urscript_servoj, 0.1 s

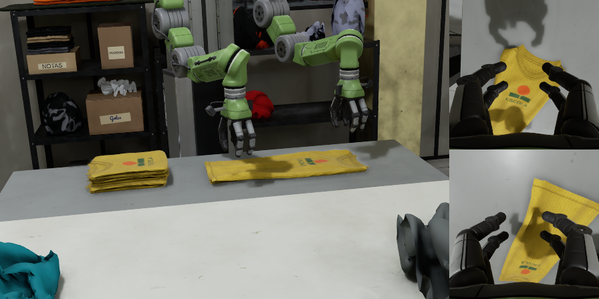R joints 1 -1 37 68 132 131 -49, 508 -206 111, -1 0 -100, -100 0 1, 56, tips 18 -36 147, 18 36 146, -18 36 146, -18 -36 146. L joints 0 -2 38 68 133 131 -47, 509 198 112, 0 0 -100, 100 0 0, 56, tips 19 36 147, 18 -36 146, -18 -36 146, -18 36 146. Torso joints 782. Base. Camera 1995 -1025 628, -85 44 -29, 48 88 -5
servoj([0.0164, -0.0180, 0.6403, 1.1916, 2.3009, 2.2934, -0.8497]) # right
rq_move(141) # right
set_thumb([0.018, -0.036, 0.147]) # right
set_index([0.018, 0.036, 0.146]) # right
set_middle([-0.018, 0.036, 0.146]) # right
set_ring([-0.018, -0.036, 0.146]) # right
servoj([0.0017, -0.0282, 0.6572, 1.1829, 2.3149, 2.2784, -0.8257]) # left
rq_move(142) # left
set_thumb([0.019, 0.036, 0.147]) # left
set_index([0.018, -0.036, 0.146]) # left
set_middle([-0.018, -0.036, 0.146]) # left
set_ring([-0.018, 0.036, 0.146]) # left
set_torso([0.782])
set_base([0.000, 0.000, 0.0000])

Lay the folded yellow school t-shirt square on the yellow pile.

servoj([0.0155, -0.0182, 0.6406, 1.1920, 2.3006, 2.2938, -0.8492]) # right
set_middle([-0.018, 0.037, 0.146]) # right
set_base([-0.009, -0.033, 0.0860])
